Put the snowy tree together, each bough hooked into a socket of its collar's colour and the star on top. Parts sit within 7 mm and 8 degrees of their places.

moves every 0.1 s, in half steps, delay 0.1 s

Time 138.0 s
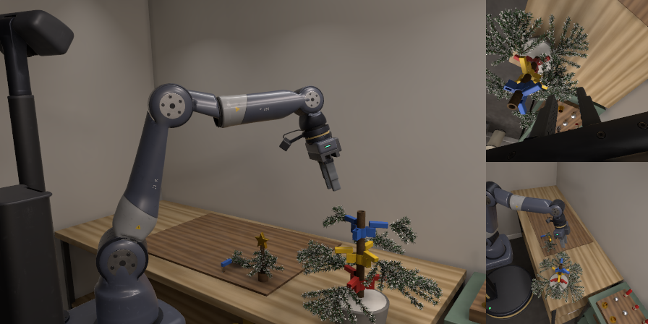C511 R552570511529596496483509598030e454512489

R438530583503476503500
R436538582502478506500
R434542578500478506500
R436546576497480510500
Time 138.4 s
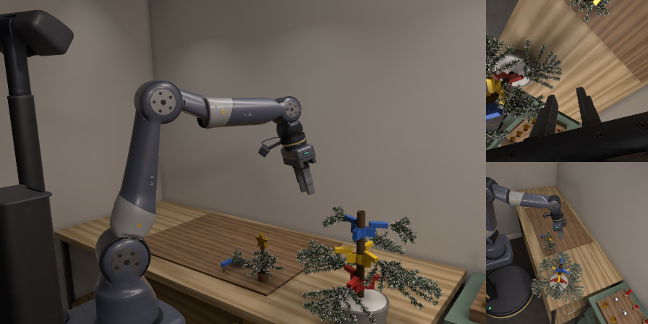C511 R538578529526597501467508594030e448510492

R434548572494480513500
R433552568491480516500
R433556564488482519500
R431560563486482522500
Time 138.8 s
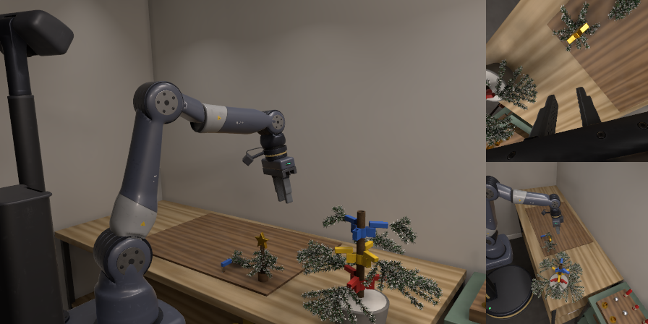C511 R526588543517599498454509588030e448511496

R433560556483482525500
R435558551481482526500
R436558546481482526500
R436558542482484528500
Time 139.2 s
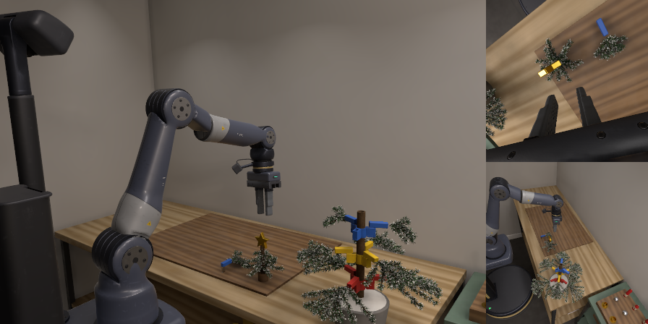C511 R511601556500599486441511580030e453515507

R439560537483484529500
R440560534485484529500
R439564532488484527500
R440566528492484524500
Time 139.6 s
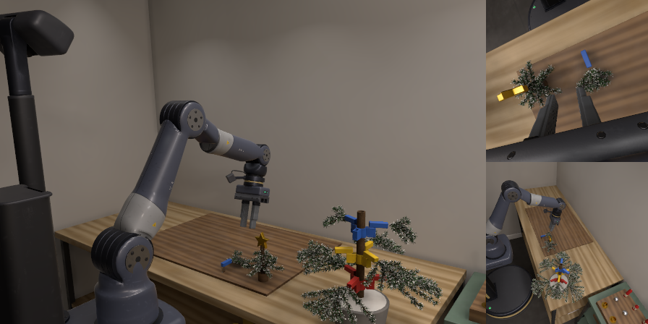C511 R498615564482594472429507570030e459523520

R447564517495488517500
R460556508500492511500
R472544499500496506500
R483532495
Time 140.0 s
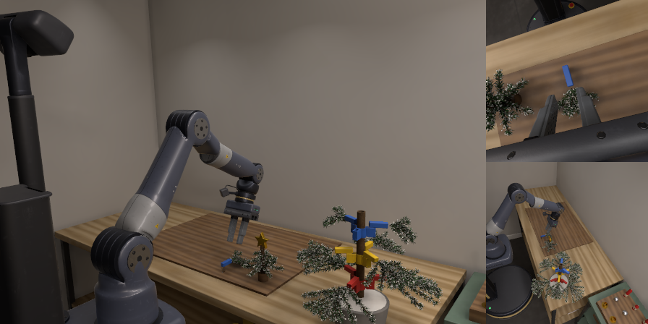C511 R487629568473591467423500564030e461530530

R492516494
hold
hold
hold
hold
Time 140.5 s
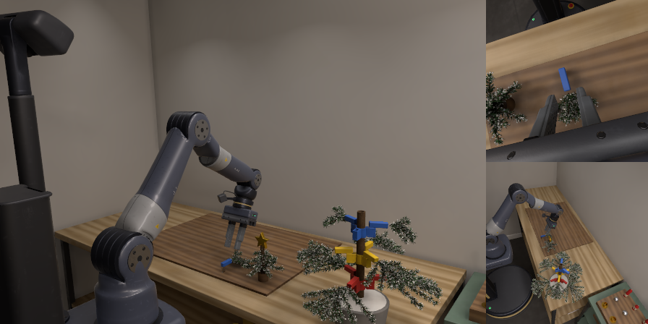C511 R486631567473591467423500564030e461531530

R501498497
R502498495
hold
hold
hold
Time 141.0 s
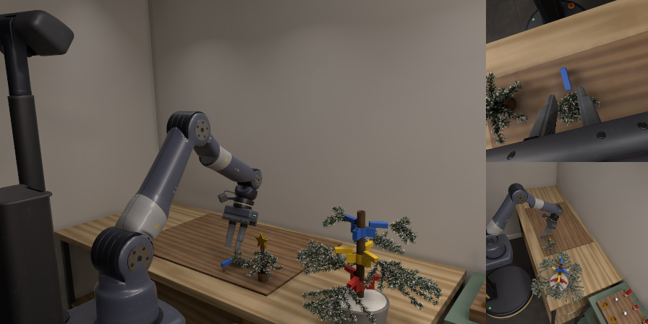C511 R486631567473591467423500564030e461530530

R494506494503500497500
R490514489507500495500
R489522487509500495500
R491526486508500493500
R492528488506500494500
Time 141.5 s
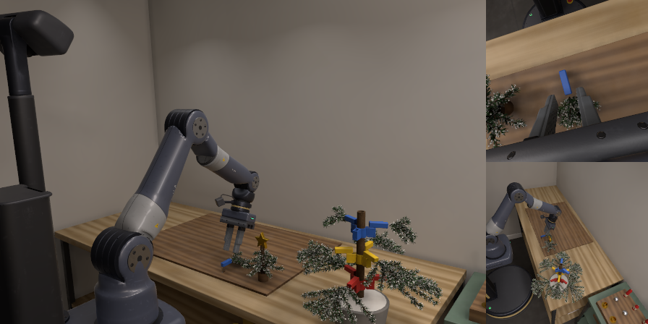C511 R485634565476593471423500564030e460529528

R492528490
R493524492
R495520493
R495516493
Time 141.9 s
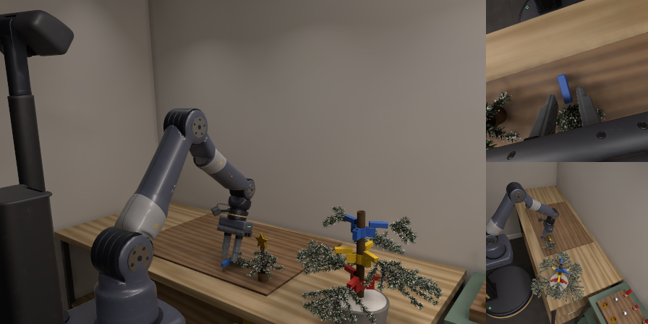C511 R483641563478594473423500564030e460529529

R498510494
R499504498
hold
hold
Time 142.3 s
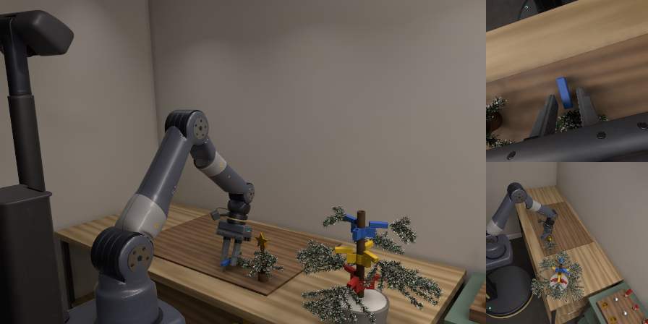C511 R483643563478594473423500564030e460530529

R499498498502500499470
hold
hold
hold
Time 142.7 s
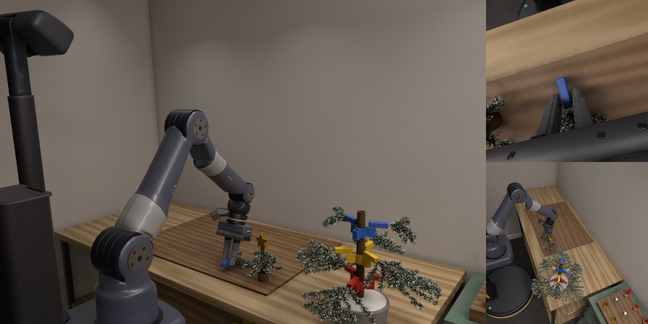C511 R483643563478594474423500564012e460529529

hold
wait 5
R499496498
R499484498
R499466498
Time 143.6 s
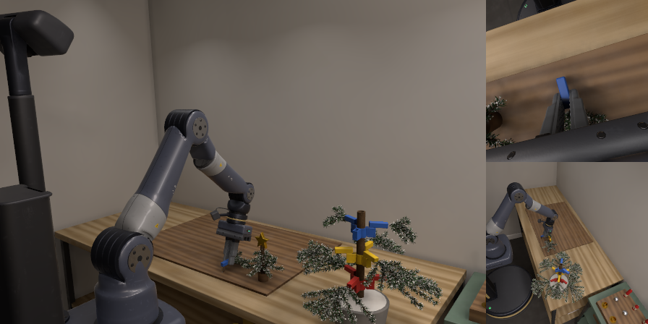C511 R483642563478594474423500564011e459529528

R497446499500502500500
R496434499500506500500
R496440499500510500500
R496454499500512500500
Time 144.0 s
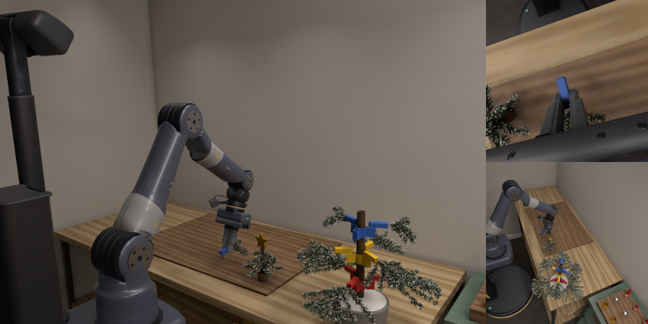C511 R482630563478594475426500567011e456523523

R497474499500508500500
hold
hold
hold
hold
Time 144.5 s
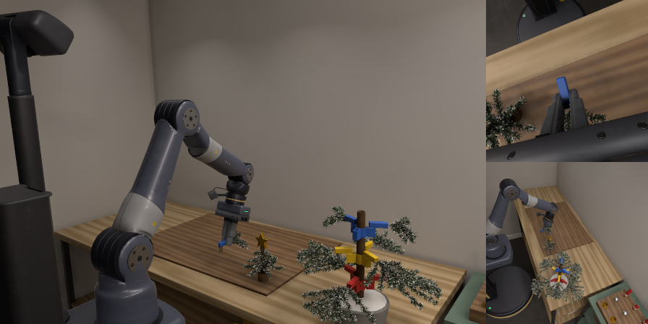C511 R482627563477594476428500570011e455522522

R501474491500502500500
R505446485500506500500
R508424480502522499500
R508416476503540497500
R510422473504550494500
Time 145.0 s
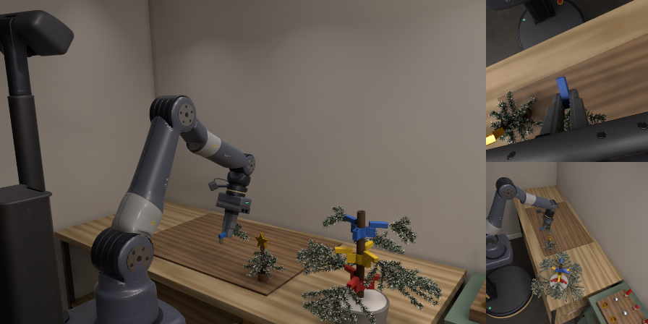C511 R483614560475595480437500578011e451517513

R512436473508554493500
R513444470509554490500
R516448467511554488500
R521452463512554485500
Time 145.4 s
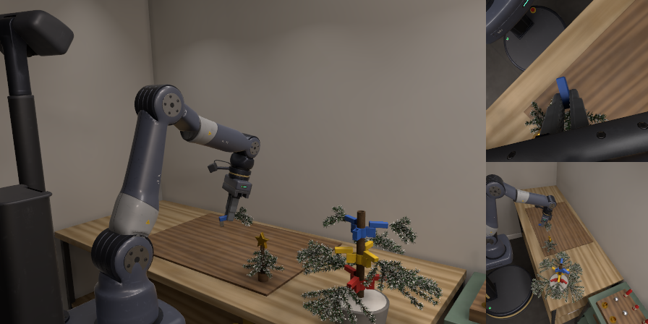C511 R485602555475597494467498595011e446512503

R526454459512554485500
R528460454509552484500
R533462448509552484500
R535466443508552487500
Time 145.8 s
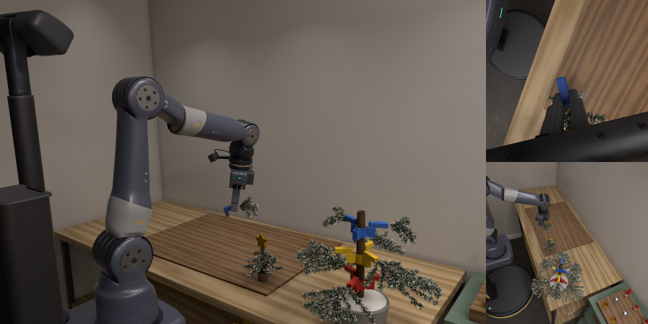C511 R490592546486599510507491599011e437507490

R540470439506554487500
R543476436505554490500
R547478428504556492500
R551480423503556497500
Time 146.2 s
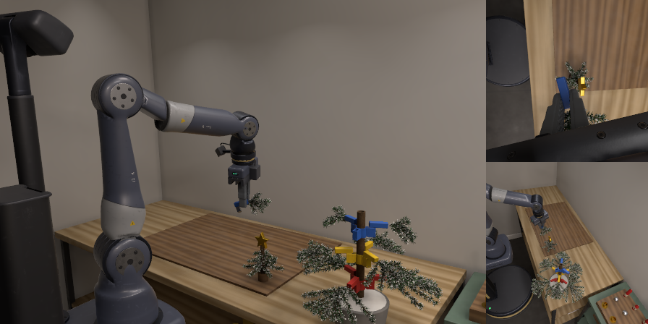C511 R500585531503598519549482585011e426506481

R553484422504554501500
R556488419505556502500
R558492418505554507500
R560494419506554511500
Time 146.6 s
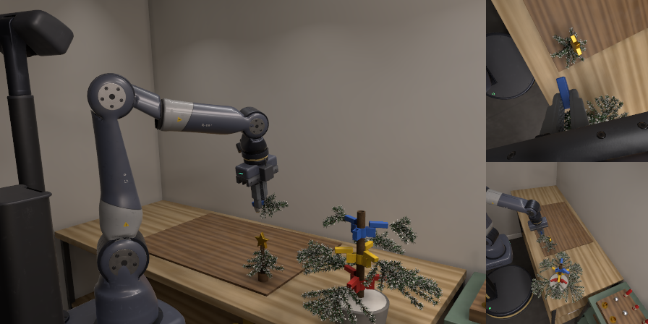C511 R512582514510597520580480557011e428506480

R563494420508554512500
R564494422510552511500
R566496424513554512500
R566496428513552512500
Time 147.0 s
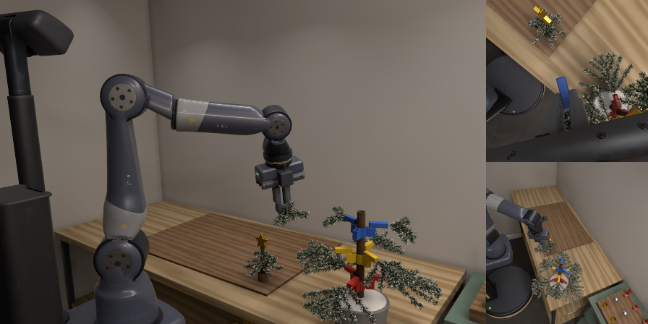C511 R524581499510597523596485525011e436507480

R565496432513552512500
R564494435512554511500
R563494439512554509500
R563492444510554505500
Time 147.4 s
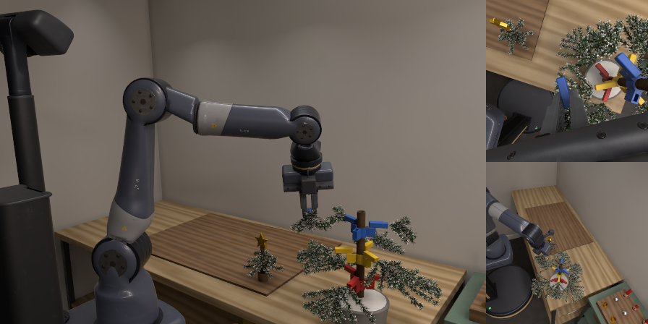C511 R539579482511595529598495478011e452510475

R559494450508552504500
R549494459505544502500
R545494465503538501500
R536494475500528500500
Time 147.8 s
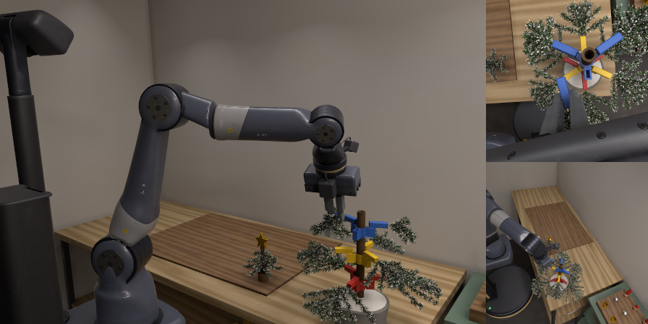C511 R552578471519594529584500445011e459513472

R526498482499518498500
R514500491499510498500
hold
hold
